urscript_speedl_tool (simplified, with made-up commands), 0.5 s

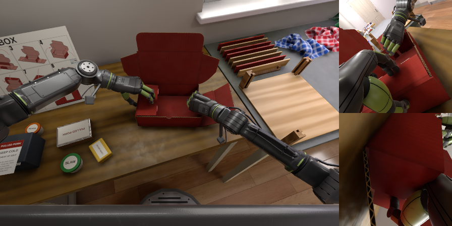R 116 562 439, 3 42 91, -100 -3 5, 0, tips 18 36 106, 19 50 107, 7 46 62, -10 43 56, -22 42 51. L -106 529 391, 36 93 1, -93 36 0, 57, tips 15 -11 124, 24 -83 125, 6 -83 125, -10 -40 66, -21 -39 60. Base. Head 0 57. Camera 1408, 0 84 54, 100 0 0

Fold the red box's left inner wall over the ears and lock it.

right: speedl(in_tool([0.000, 0.001, 0.000, 0.00, 0.00, 0.00]), a=5)
right: rq_move(255)
right: set_thumb([0.000, 0.000, 0.000])
right: set_index([0.000, 0.000, 0.000])
right: set_middle([0.000, 0.000, 0.000])
right: set_ring([0.000, 0.000, 0.000])
right: set_little([0.000, 0.000, 0.000])
left: speedl(in_tool([-0.001, 0.001, 0.003, -0.04, 0.00, -0.01]), a=5)
left: rq_move(106)
left: set_thumb([0.000, -0.005, 0.000])
left: set_index([0.000, 0.004, 0.000])
left: set_middle([0.000, 0.005, 0.001])
left: set_ring([0.000, 0.000, 0.000])
left: set_little([0.000, 0.000, 0.000])
set_base([0.000, 0.000, 0.000])
set_head([0.00, 0.00])
